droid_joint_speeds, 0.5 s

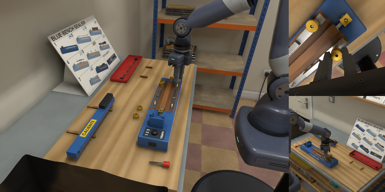R joints 12 23 98 0 59 -167, 437 -82 967, 0 0 -100, -43 -90 0, 21. Torso joints 488. Base. Camera 381 759 1408, 20 -82 -54, -97 -25 2

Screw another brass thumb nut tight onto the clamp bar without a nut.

[0.00, 0.06, 0.04, 0.00, -0.10, 0.00, 0.89, 0.000, 0.000, 0.000, 0.000]
